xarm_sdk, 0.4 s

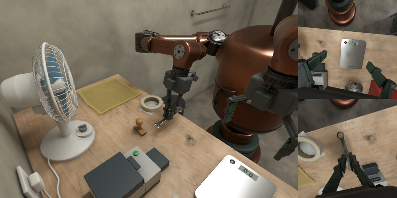R 538 -148 78, 24 0 -97, 0 100 0, 12. L 539 150 195, 0 0 -100, 18 98 0, 138. Camera 954 200 565, -53 -60 -60, -75 66 -1
right.set_servo_cartesian([537.8, -147.8, 78.2, 179.9, 13.9, 179.9])
right.set_gripper_position(76)
left.set_servo_cartesian([539.4, 150.3, 194.5, -179.9, -0.1, 169.8])
left.set_gripper_position(850)

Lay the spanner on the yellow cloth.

right.set_servo_cartesian([527.9, -168.7, 77.1, 180.0, 13.8, 178.9])
right.set_gripper_position(2)
left.set_servo_cartesian([539.4, 150.4, 194.5, -179.9, -0.1, 169.9])
